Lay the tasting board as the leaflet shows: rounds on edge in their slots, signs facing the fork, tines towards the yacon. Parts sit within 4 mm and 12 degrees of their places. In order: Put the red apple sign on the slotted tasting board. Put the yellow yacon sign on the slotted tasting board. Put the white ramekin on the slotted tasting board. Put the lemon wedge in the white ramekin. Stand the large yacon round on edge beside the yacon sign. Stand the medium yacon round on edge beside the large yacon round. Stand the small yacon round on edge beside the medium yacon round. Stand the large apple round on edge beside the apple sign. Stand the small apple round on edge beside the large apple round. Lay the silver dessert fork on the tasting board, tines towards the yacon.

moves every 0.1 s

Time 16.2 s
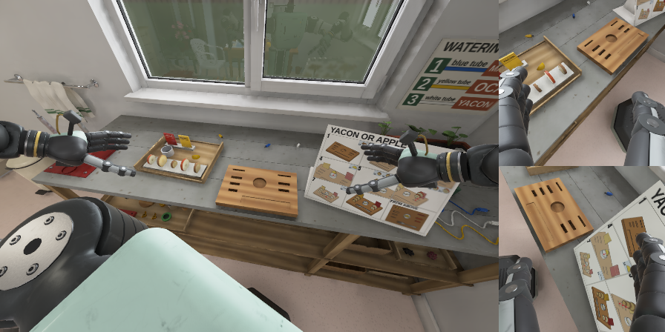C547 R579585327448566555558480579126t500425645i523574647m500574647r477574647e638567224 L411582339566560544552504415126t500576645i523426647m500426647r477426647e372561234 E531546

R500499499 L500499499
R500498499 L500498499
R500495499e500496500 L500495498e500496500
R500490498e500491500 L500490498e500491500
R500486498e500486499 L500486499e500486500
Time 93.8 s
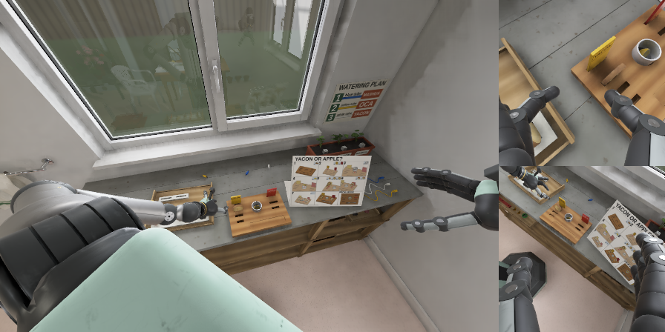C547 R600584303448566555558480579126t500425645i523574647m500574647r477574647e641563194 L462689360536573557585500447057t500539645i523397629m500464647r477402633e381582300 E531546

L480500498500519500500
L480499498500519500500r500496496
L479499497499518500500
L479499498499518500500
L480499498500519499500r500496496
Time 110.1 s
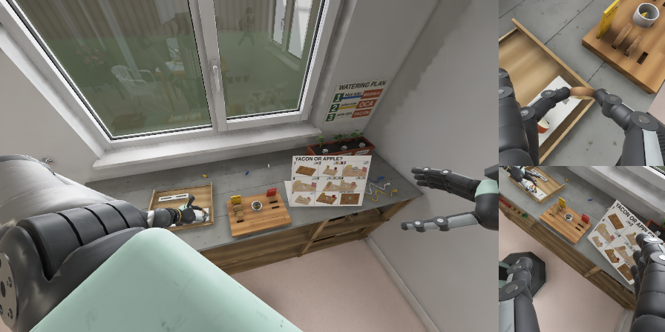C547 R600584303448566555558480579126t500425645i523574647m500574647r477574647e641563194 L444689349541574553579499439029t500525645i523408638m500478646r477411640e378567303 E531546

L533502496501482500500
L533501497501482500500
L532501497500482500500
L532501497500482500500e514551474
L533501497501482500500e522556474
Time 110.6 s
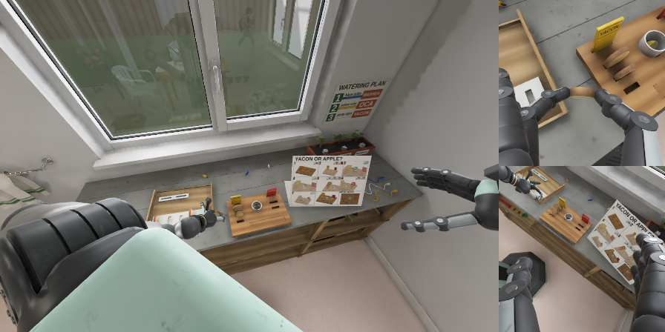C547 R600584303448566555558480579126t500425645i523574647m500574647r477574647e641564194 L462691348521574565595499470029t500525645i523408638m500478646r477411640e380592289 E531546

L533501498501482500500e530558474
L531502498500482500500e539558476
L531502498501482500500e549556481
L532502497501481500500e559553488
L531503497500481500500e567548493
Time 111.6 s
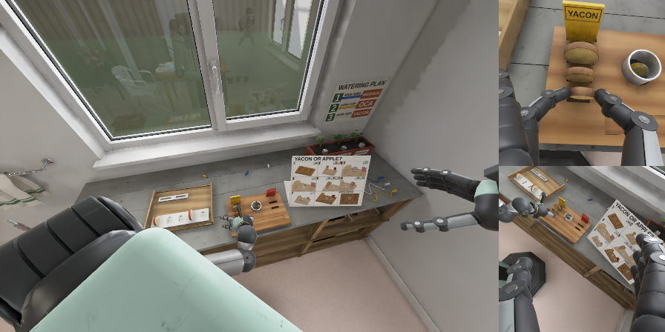C547 R600585303448566555558480579126t500425645i523574647m500574647r477574647e640563194 L490701346484574566597500524029t500525645i523408638m500478646r477411640e432637271 E531546

L497506500
hold
hold
hold
hold
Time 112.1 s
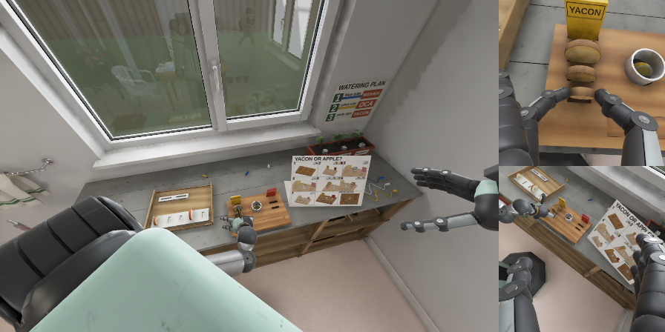C547 R600585303448566555558480579126t500425645i523574647m500574647r477574647e640564194 L490702346484573566597499525029t500525645i523408638m500478646r477411640e433637270 E531546

L499499500
L498499501
hold
hold
hold
L499500498
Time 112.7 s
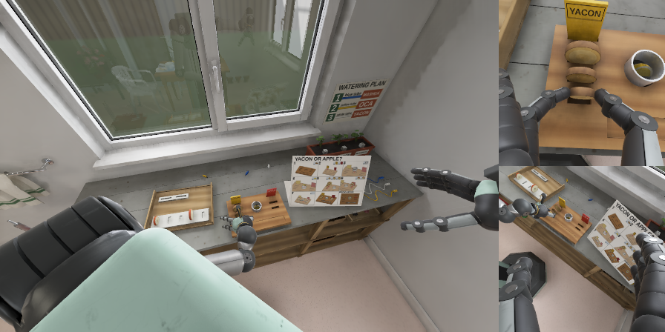C547 R600585303448566555558480579126t500425645i523574647m500574647r477574647e640564194 L490702347484573566597499525029t500525645i523408638m500478646r477411640e433637270 E531546

L498500496499500501500
L498501495499500502500
L499502497
L499503499
L499503500
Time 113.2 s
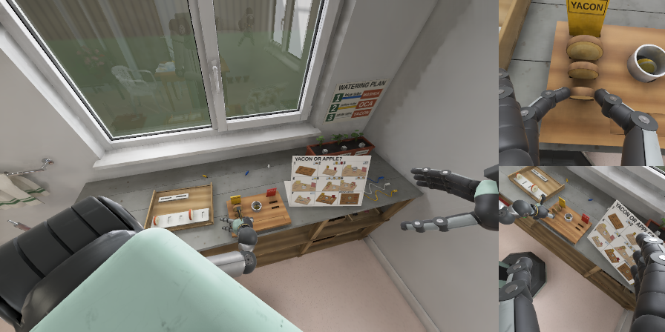C547 R600585303448566555558480579126t500425645i523574647m500574647r477574647e640564194 L490703345483574565597501525029t500525645i523408638m500478646r477411640e434637270 E531546

L498504500
L498504500
L499504500
L499504499
L499504499
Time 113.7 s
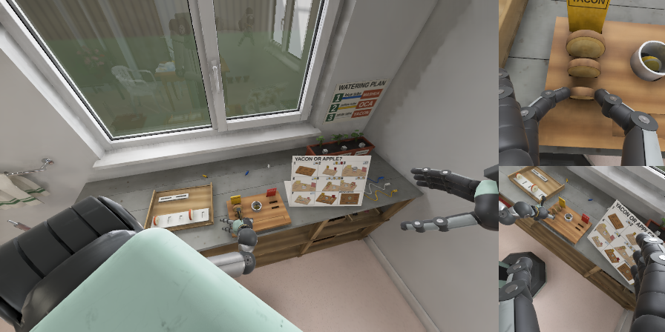C547 R600585303448566555558480579126t500425645i523574647m500574647r477574647e640564194 L490706345482574565597501525029t500525645i523408638m500478646r477411640e434637269 E531546

L499504500
L499504500
hold
hold
hold
hold
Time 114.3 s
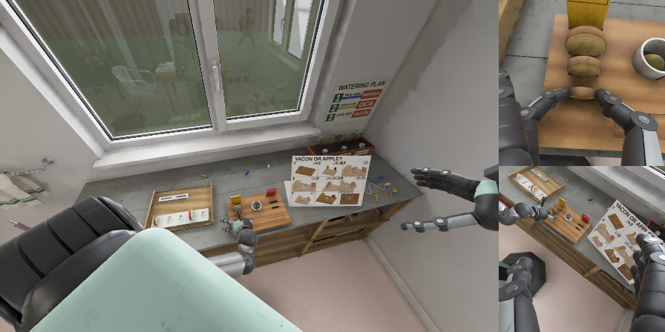C547 R600585303448566555558480579126t500425645i523574647m500574647r477574647e640564194 L490707345482574565597501525029t500525645i523408638m500478646r477411640e434637269 E531546

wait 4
Lt500498500i500499499m500503500r500497498
Lt500499500i500499500m500501500r500499500
Lt500501500m500499500
Li500499499
Lt500502500m500499500r500501501
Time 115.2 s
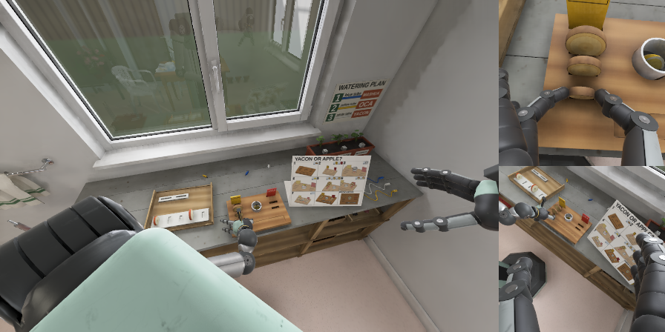C547 R600585303448566555558480579126t500425645i523574647m500574647r477574647e640564194 L490707345482574565597501525031t500525645i523408638m500476646r477411640e434637269 E531546

Lt500502500i500501501m500499500r500502501
Lt500506500i500502502m500495500
Lt500507500i500501501r500501500
L500499500t500507500i500499500r500501501
Lt500506500m500499499
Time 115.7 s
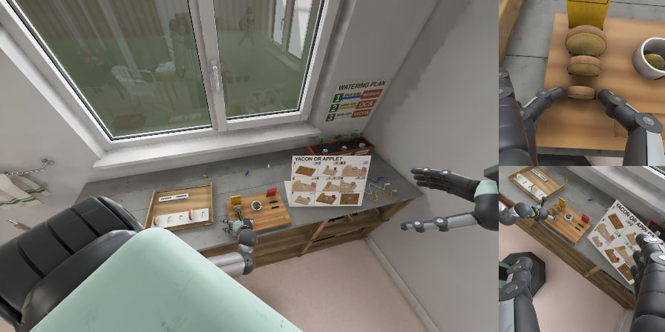C547 R600585303448566555558480579126t500425645i523574647m500574647r477574647e640564194 L490707345483574565597501525042t500531644i523409638m500471646r477413641e434637269 E531546

L499490500t500506501i500496497m500498500r500497498
L497472499500502500500t500506500i500494496m500494500r500491493e496499496
L489466500500506500500t500507500i500495496m500491500r500493495e482496491
L479474502500512501500t500509500i500495496m500489500r500487490
L473484504501517501500i500493494
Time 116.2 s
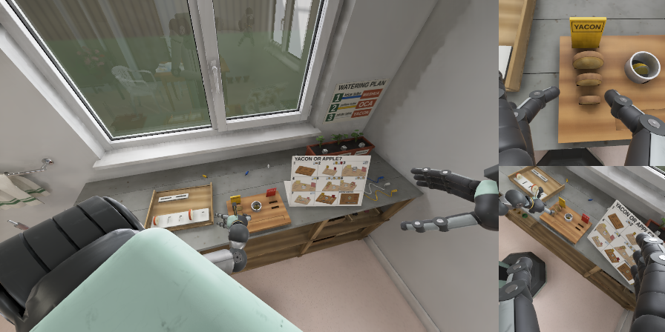C547 R600585303448565555558480579126t500425645i523574647m500574647r477574647e640564194 L484694346491574567599502512060t500540645i523403634m500462646r477406636e424635267 E531546

L471491504501519501500r500493494
L472496503500519501500t500502500
L473497502500519500500i500498498r500496497
L473497502500519500500
L473497502499519500500i500499499r500496497
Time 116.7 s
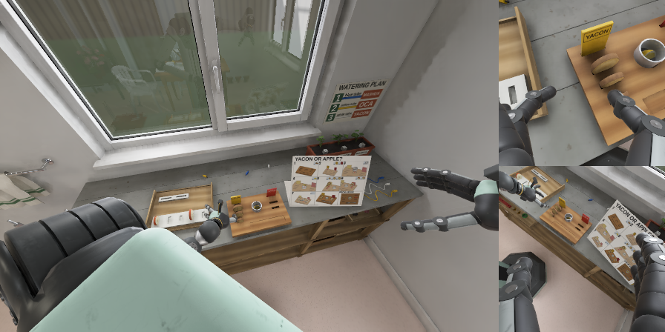C547 R600585303448566555558480579126t500425645i523574647m500574647r477574647e641564194 L469692348513573567597504477066t500543645i523398630m500459646r477402633e393615271 E531546

L473498502499519501500r500496497
L472498502500519501500r500496496e469450527
L472498503500518500500e476451530
L472498503500519500500r500496496
L473497503500519501500r500498498
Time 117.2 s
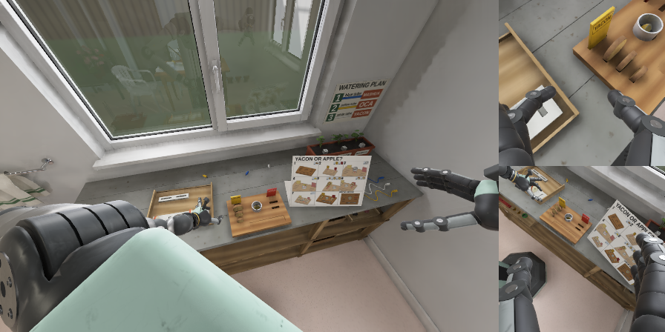C547 R600584303448566555558480579126t500425645i523574647m500574647r477574647e641564194 L454691350534573559583505444066t500543645i523398629m500459646r477401632e377588285 E531546

L473497503500518501500
L473497503500518500500e499462530
L473497504501518500500e503465530
L472497504501518501500r500497498
L472497504501518501500r500495496
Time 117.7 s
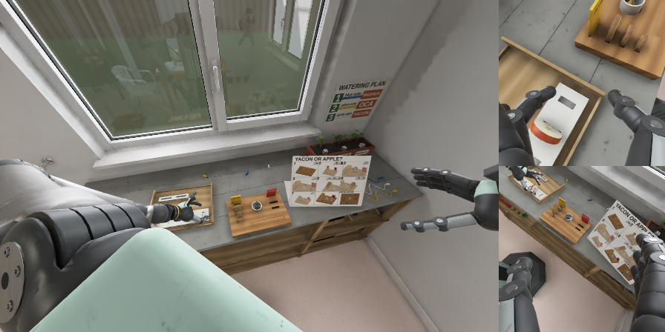C547 R600585303448566555558480579126t500425645i523574647m500574647r477574647e641564194 L440690352551573544559507420066t500543645i523398629m500459646r477401633e377568300 E531546

L472497503501519500500r500496496
L473497503501518500500r500497497
L473497504501518500500r500498498
L473497504501518500500r500497498
L475500504501516500500
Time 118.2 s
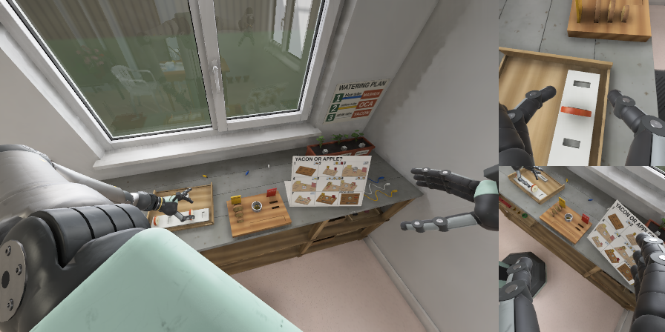C547 R600585303448566555558480579126t500425645i523574647m500574647r477574647e641564194 L425689354563573525528509404066t500543645i523398629m500459646r477399631e379563306 E531546

L481506503501512501500
L489507501501507500500
Lr500499499
hold
hold
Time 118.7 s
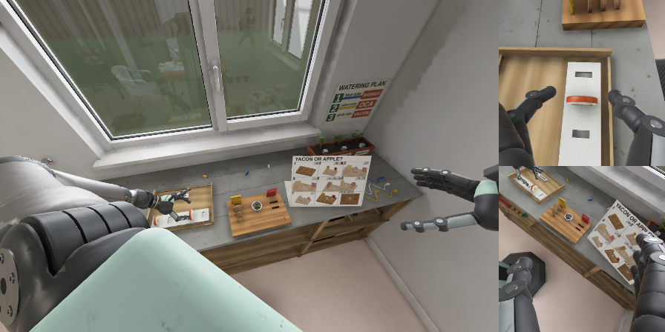C547 R600585303448566555558480579126t500425645i523574647m500574647r477574647e641564194 L421691354566573520519510402066t500543645i523398629m500459646r477398629e378568302 E531546

hold
L500499499
L499501499
L497513500500499501500
L496526500
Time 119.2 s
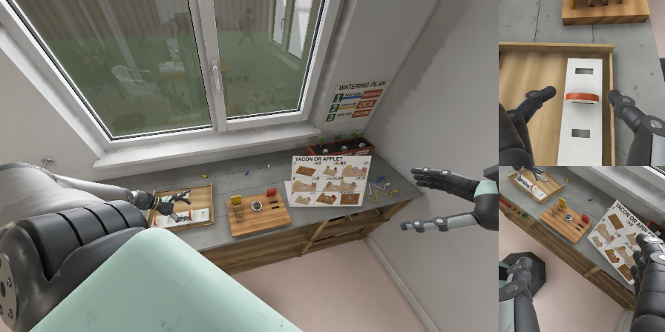C547 R600585303448566555558480579126t500425645i523574647m500574647r477574647e641564194 L420696354565573520520510402066t500543645i523398629m500459646r477397629e378571301 E531546

L498528500
L499523500
L500512500
L501503499
hold
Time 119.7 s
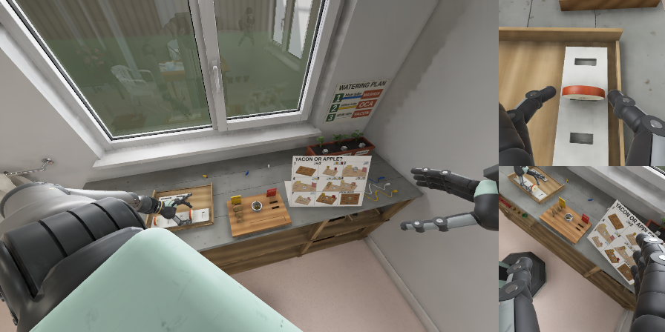C547 R600585303448566555558480579126t500425645i523574647m500574647r477574647e641564194 L421705354565573520520509402066t500543645i523398629m500459646r477397629e380583297 E531546

Lt500498500m500502500
Lt500495500m500505500
Lt500491500m500509500
Lt500489500m500511500
Lt500498500i500501501m500503500r500501501
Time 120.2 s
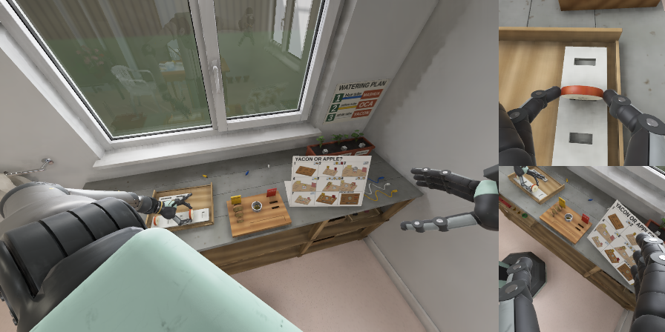C547 R600585303448566555558480579126t500425645i523574647m500574647r477574647e641564194 L421704354565573520520509402052t500536645i523398629m500466647r477397629e380583297 E531546

Lt500497499i500505504m500506499r500505505
Li500506505r500506505
Lt500495499i500506505m500507499r500506505
Li500506505r500506505
Li500506505r500506505
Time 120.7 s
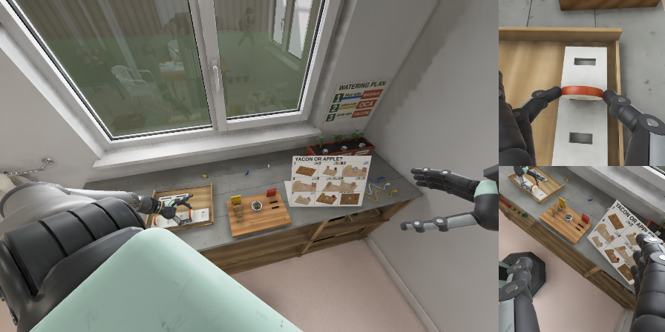C547 R600585303448566555558480579126t500425645i523574647m500574647r477574647e641564194 L421704354565573520520509402052t500536644i523405635m500467646r477405635e380583297 E531546

Li500506504r500504503
Li500503502r500501500
hold
Li500502501
L500499498
